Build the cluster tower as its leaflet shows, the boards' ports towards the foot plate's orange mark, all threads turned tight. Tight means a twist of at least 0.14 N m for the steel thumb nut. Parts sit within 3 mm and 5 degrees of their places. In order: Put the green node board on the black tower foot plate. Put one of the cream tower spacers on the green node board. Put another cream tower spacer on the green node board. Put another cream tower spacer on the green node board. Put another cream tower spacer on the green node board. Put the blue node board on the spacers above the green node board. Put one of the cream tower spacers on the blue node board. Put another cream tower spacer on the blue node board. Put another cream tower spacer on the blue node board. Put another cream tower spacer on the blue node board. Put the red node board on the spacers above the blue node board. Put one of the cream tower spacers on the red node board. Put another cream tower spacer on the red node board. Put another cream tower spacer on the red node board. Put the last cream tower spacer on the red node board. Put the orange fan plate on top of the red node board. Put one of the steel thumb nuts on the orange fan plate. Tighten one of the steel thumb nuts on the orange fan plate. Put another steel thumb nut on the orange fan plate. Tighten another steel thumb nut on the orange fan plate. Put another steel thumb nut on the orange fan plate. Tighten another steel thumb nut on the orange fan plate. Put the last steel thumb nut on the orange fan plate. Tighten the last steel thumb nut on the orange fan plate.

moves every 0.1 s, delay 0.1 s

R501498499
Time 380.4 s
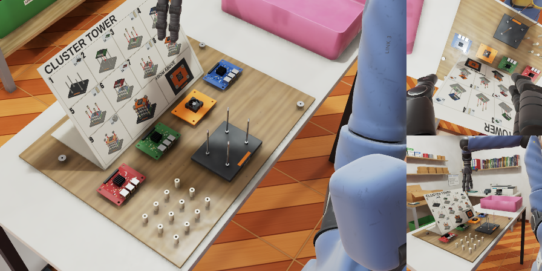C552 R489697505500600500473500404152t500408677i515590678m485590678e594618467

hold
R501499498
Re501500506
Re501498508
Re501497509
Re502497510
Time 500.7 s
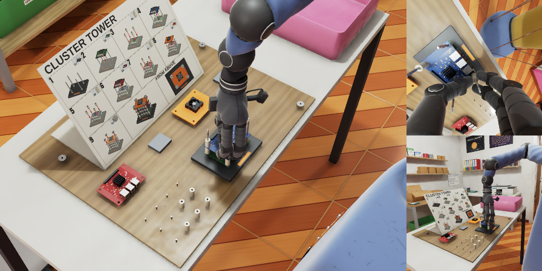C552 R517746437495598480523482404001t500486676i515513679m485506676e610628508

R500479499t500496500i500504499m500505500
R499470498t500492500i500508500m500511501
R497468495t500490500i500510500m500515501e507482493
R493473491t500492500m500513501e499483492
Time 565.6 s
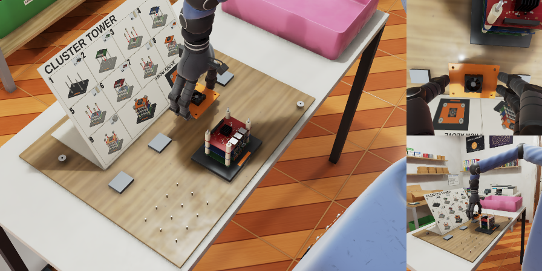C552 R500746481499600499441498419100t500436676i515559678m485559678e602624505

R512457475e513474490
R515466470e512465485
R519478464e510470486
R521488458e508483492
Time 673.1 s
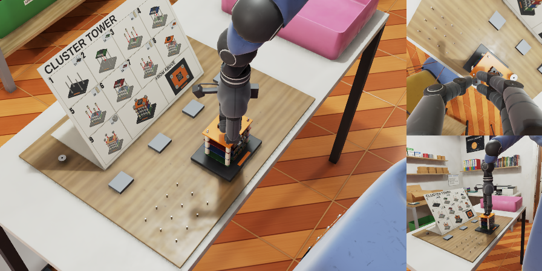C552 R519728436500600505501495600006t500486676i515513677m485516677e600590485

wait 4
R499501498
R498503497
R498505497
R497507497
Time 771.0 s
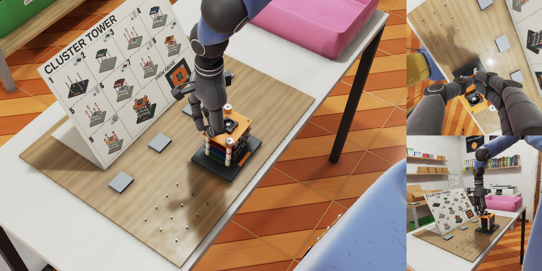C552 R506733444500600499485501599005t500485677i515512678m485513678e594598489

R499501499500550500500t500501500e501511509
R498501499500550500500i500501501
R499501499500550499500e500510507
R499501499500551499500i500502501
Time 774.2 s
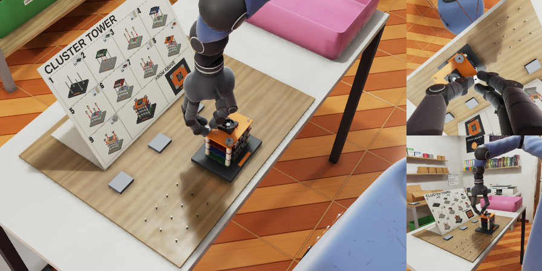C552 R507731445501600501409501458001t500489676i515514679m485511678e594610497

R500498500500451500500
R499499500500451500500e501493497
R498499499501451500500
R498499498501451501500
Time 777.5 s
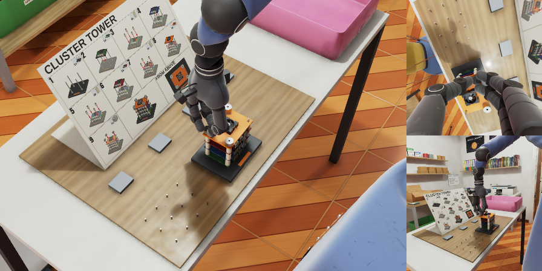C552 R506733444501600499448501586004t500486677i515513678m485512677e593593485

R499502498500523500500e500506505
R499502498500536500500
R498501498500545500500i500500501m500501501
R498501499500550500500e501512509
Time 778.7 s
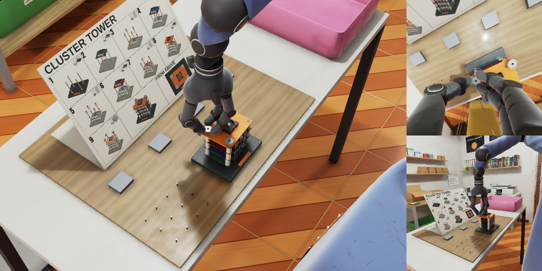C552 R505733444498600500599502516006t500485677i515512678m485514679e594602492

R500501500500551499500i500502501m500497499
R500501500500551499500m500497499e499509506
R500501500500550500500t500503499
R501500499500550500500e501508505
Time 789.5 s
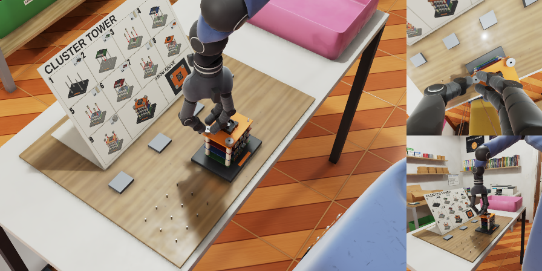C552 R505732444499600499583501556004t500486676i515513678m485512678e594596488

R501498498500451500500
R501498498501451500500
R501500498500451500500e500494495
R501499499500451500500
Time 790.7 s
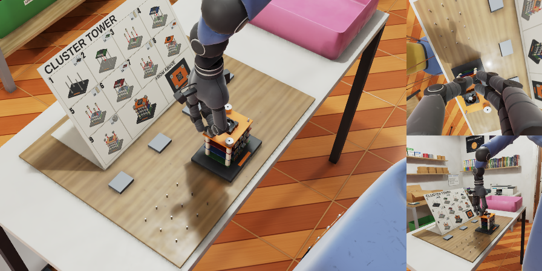C552 R507733444501600499449502586004t500486676i515513678m485511677e592590482

R500502498500500500500m500502502
hold
R500502499500504500500i500499500m500503502
R499502499500514500500e500504502
R499502498500526500500
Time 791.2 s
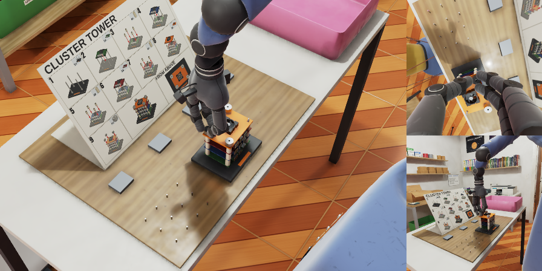C552 R506733444501600499455501590004t500486677i515512678m485512678e593590482

R499501498500538500500
R499501499500546500500m500501500e501511510
R499501499500550499500t500501499
R499501499500551499500i500501500e501511509
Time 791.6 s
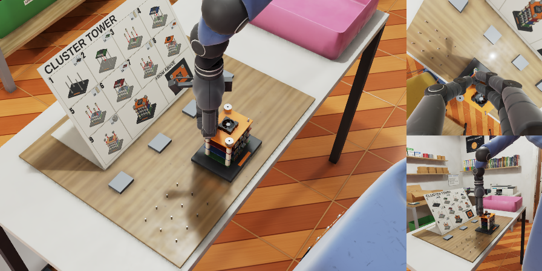C552 R506733444500600499516501599005t500485677i515511678m485514679e593593485

R499501499500551500500m500499499
R499500499500550500500i500502500e502511509
R499501499500550500500t500502499i500502501
R500501499500551500500i500502501e501510507
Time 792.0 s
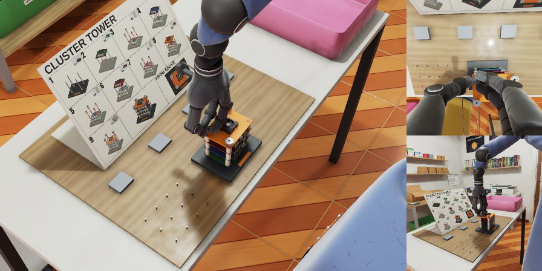C552 R505733444499600499578501563005t500485677i515511677m485514678e593597488

R500500499500551500500m500498500
R500500500500550499500e500510507
R500501500500550499500i500503502
R500500499500550500500m500498500e500509507
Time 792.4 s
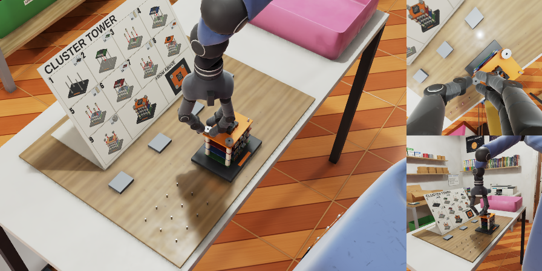C552 R505733445499600500600501494005t500485676i515512678m485514679e594600491

R501500499500550500500t500502500
R501501499500551500500m500497499e500509506
R500501499500551500500m500497499
R501501499500550500500e499509505
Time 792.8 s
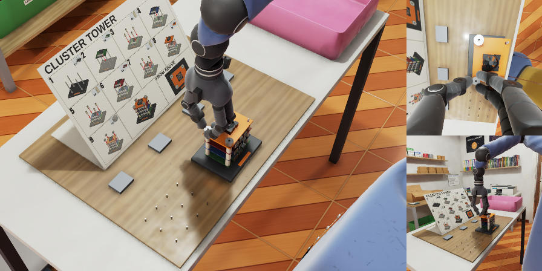C552 R506733445499600502570502429005t500486677i515513679m485514679e594603493

R501501499500550500500t500502499
R501501499500550499500i500501500m500497498e499509506
R501501499499550499500m500496498
R501501498500550500500e500509506
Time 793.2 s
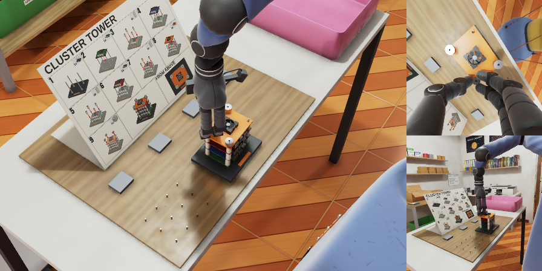C552 R506733446500600502505502400005t500486677i515513678m485513678e593606495

R501500498500551500500
R501500498500551500500t500502500e500509505
R501501498500550500500
R501500497500550500500e501510506
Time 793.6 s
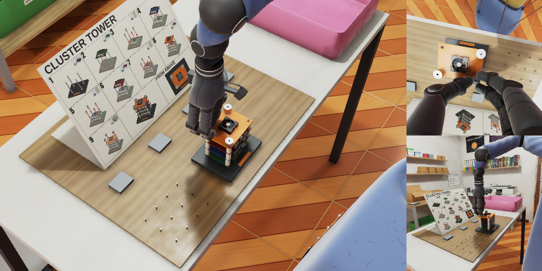C552 R507733445501600502437502423005t500486677i515514678m485513678e593609496

R500501497500550499500t500503499
R500501497500550499500i500499500m500496499e500510506
R500500497500547500500
R500500498500541500500e503508505
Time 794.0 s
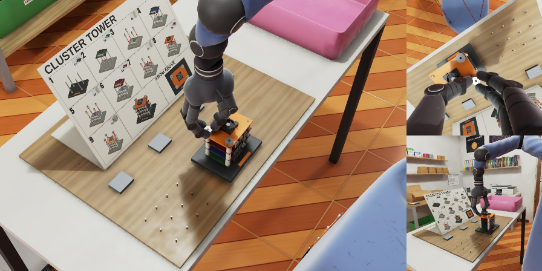C552 R507733445502600501401502483005t500486677i515514678m485513678e593613498

R500497498
R500494498500500500500
R500494499500478500500
R500496500500462500500t500501500m500500501e502494498
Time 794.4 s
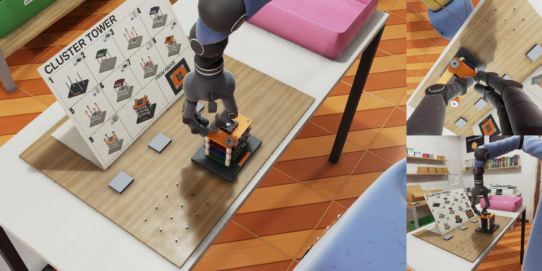C552 R507732445502600500402502480001t500488676i515513678m485510677e594612498

R499498500500454500500t500498500m500501500e501493497
R499499499500451500500m500502501
R499499499500451500500m500502500e502494497
R499498499500451501500m500503501
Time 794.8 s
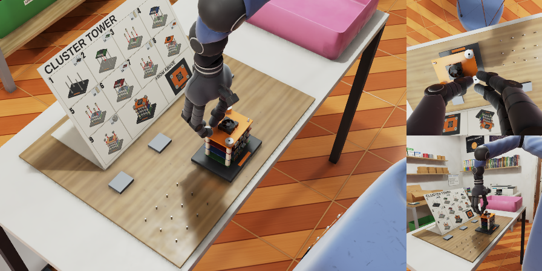C552 R507732445501600501433502426003t500486676i515513678m485510677e594608496

R499498499500451501500e502494496
R499499499501451500500
R498499499501451500500e501494497
R498499499500451500500
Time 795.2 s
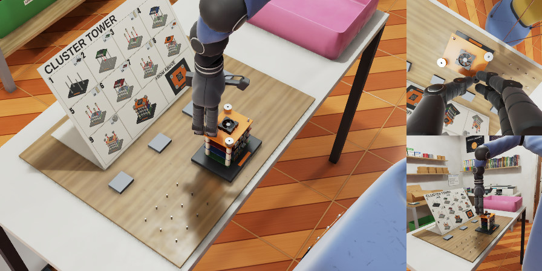C552 R506731445500600502499502400004t500486676i515513678m485513678e594605494

R499499499500451500500e503495498
R499499498500450501500
R498499497500450501500e502494497
R499499498501451500500
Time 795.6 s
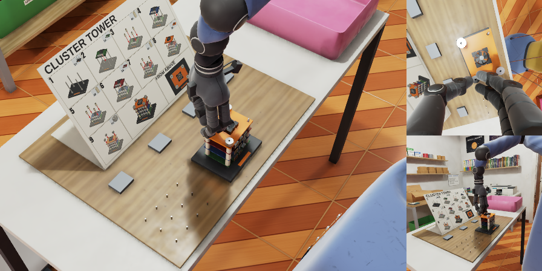C552 R506732445499600501567501426004t500486676i515513678m485513678e594602492

R499498498501452500500e501494496
R499499497500451500500
R500499497500451500500e503495497
R500499497500451500500
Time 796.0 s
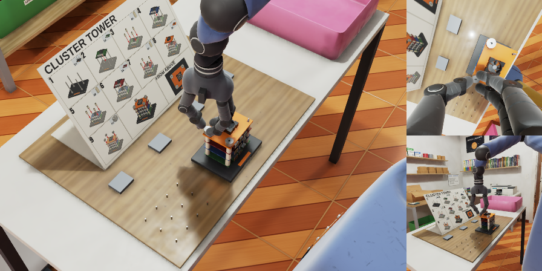C552 R505732445499600500599501489004t500486676i515513678m485513678e594600490

R500499497500451501500e502493496
R500499498500450501500
R500498498500451500500
R501499498500451500500e500494495
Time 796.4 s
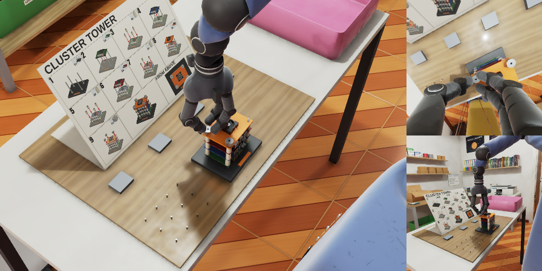C552 R506731444499600499581501559004t500486676i515513678m485513678e594596488

R500499498500451500500
R501498497500451501500
R501499498500451500500e500493494
R501499499500451500500
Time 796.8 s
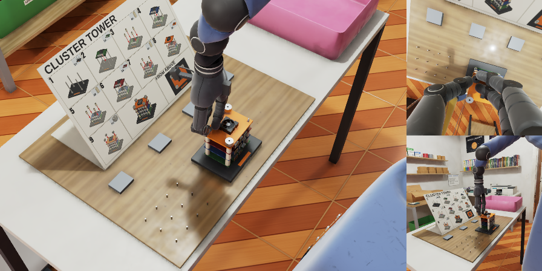C552 R506732444500600499521501598004t500486676i515513678m485513678e594593485

R501499499500451500500
R501501499500453500500e499493494
R501503499500461500500
R500504498501477500500
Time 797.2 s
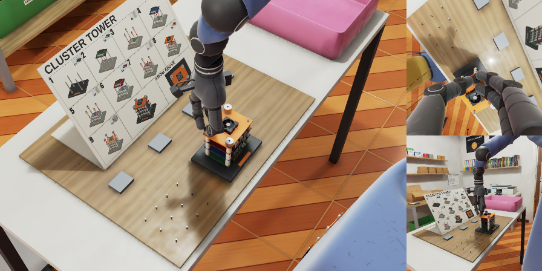C552 R507733444501600499452502588004t500486676i515513678m485513678e593589482

R500504499500491501500
R500502499500497500500t500500501
hold
hold
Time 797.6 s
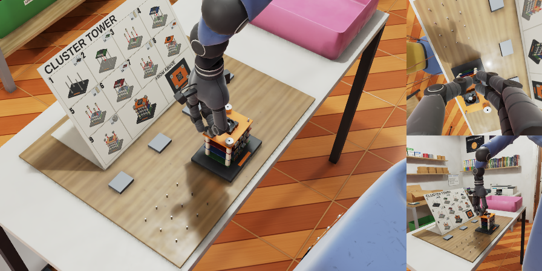C552 R507733444501600499448501585004t500486677i515513678m485512678e592589482

hold
R499501498500512500500
R499501498500525500500i500499499
R499502499500537500500e502509509
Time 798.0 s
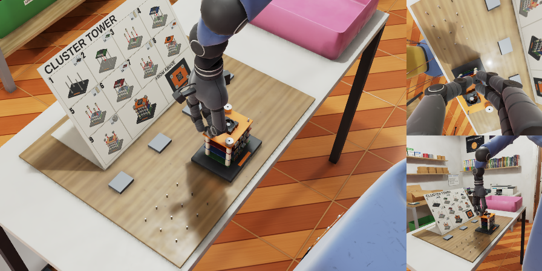C552 R506733444501600499463501593004t500486677i515512678m485513678e592591483

R498501499500545500500
R498501499500550500500e502511510
R499501499500551500500t500501499
R499501499500551500500i500501501m500499500
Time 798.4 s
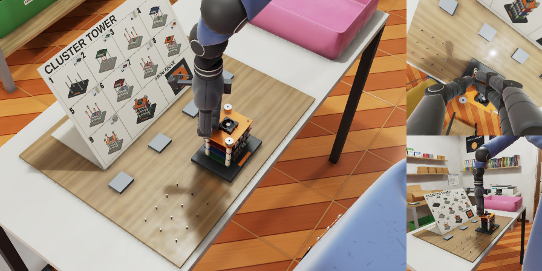C552 R506733444500600499531501595005t500485677i515511677m485514678e593594486

R499501499500550500500e501511508
R499500499500550500500i500502501m500498499
R499500499500550500500e500510507
R500501500500551500500i500502501
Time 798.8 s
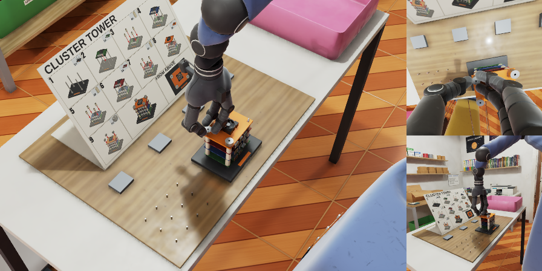C552 R505733444498600500590502543005t500485677i515512678m485514678e594598489

R500501500500551499500t500502499e500510507
R500501500500550499500i500502501
R500500499500550500500m500498500e500509506
R501500499500550500500
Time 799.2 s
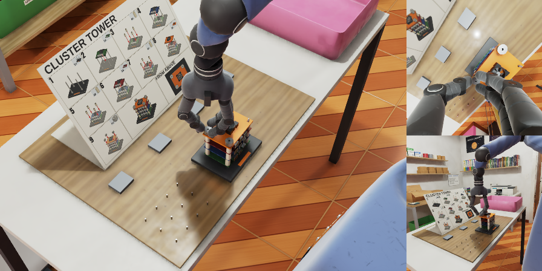C552 R505733445498600501598502480005t500485676i515512678m485514678e594601491

R501501499500551500500t500502500i500503502e500509507
R500501499500551500500m500497500
R501500499500550499500t500503500m500497499e499509506
R501501499500550499500
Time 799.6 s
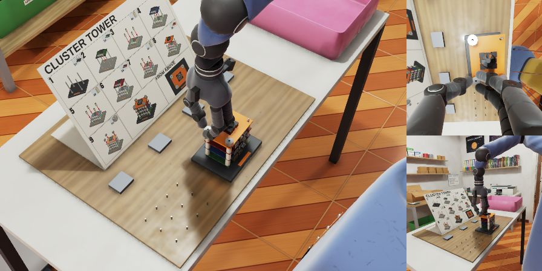C552 R506733445499600502559502420005t500485677i515512678m485513679e594604493

R501501499500550500500i500503501e500510506
R501501498500551500500
R501501498500551500500e500510506
R501501498500550500500t500503499
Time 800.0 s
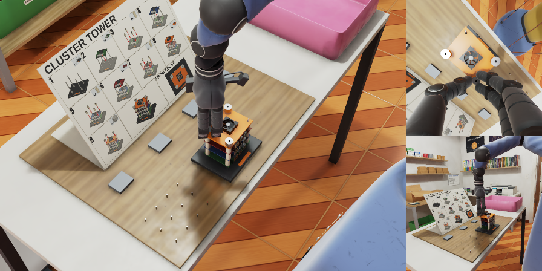C552 R506733446500600502490502401005t500486677i515514679m485513678e593607495

R501501498500550500500i500501500e501509506
R501501498499551500500
R501501497499550499500e501510506
R502501497500543499500t500503498i500499499
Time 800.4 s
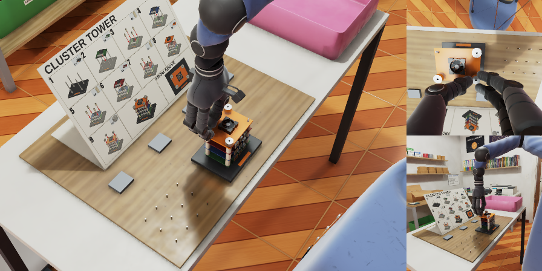C552 R507733445501600501421502438005t500486677i515515679m485512678e593610497

R501500497500534500500
R501500497500521500500i500498499
Rt500502499i500497500
Ri500497499m500498499
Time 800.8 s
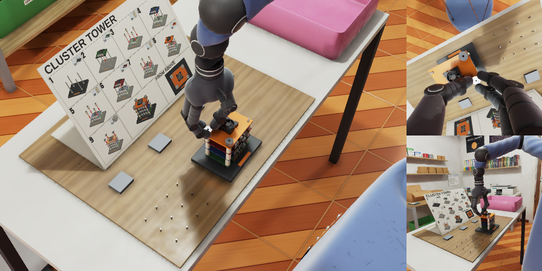C552 R507733445501600501409501459005t500486676i515515679m485512678e593612498

hold
Rt500499499i500500499m500501499
R500499498500499500500t500496499i500503499m500505499
R500497498500497500500t500495499i500504499m500506499
R500495498500486500500t500495501e503495499
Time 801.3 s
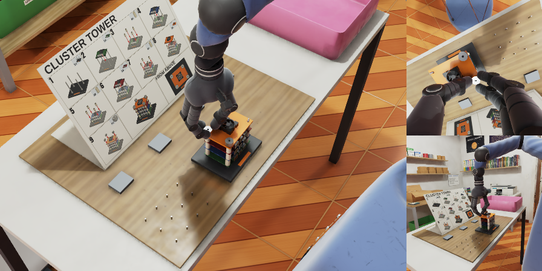C552 R507733445501600501410501457010t500483675i515516677m485516677e593612498

R500494499500473500500i500502500m500503501e503493497
R499495500500462500500m500501501e504494498
R498497500500456501500i500500501m500500501e504496498
R498499500499453501500
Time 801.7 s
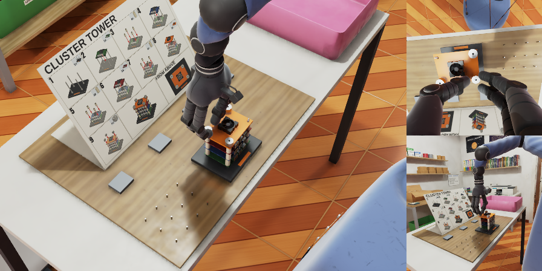C552 R506732445500600501443501418016t500480676i515518678m485519678e594608496

R499500500499452500500e502496498
R498499499500452500500
R497498498500452501500
R498499498500452500500e501495498
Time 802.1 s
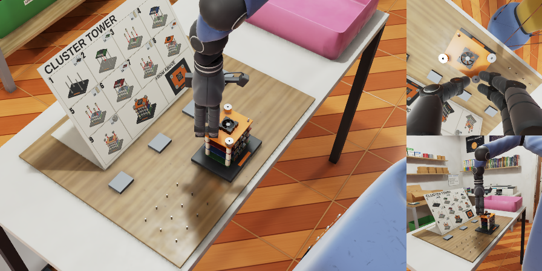C552 R506732445500600500511500401016t500480676i515518678m485518678e595606495

R499499499500452500500
R498499498499452500500e499492495
R498499497499452500500
R499498497500452500500
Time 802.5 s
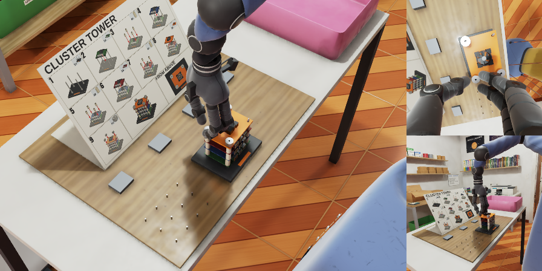C552 R505732445501600499579498439016t500480676i515518678m485518678e594602492

R499499497500452500500e496492493
R499499497500452499500
R499499497500451499500
R500499497500450500500e497491492
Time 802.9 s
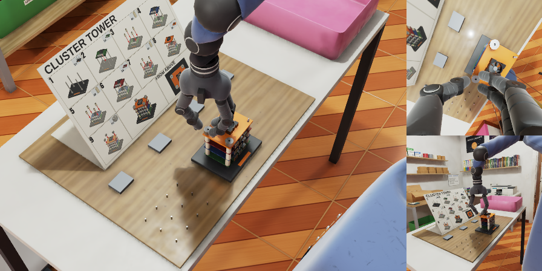C552 R505732444503600500600497498016t500480676i515518678m485518678e591598489

R500499497501450500500
R501498497501450500500
R501499497500452500500e499491492
R501499497500457500500
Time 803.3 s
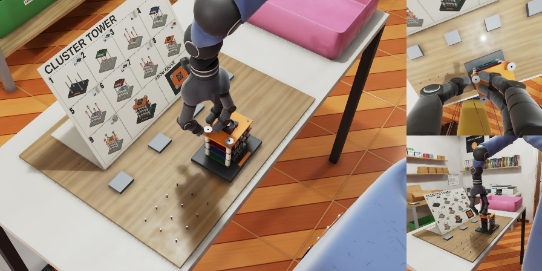C552 R505732444503600502575497566016t500480676i515518678m485518678e590593484

R501501497501467500500
R501504498501481500500
R500505499500492500500
R499504499
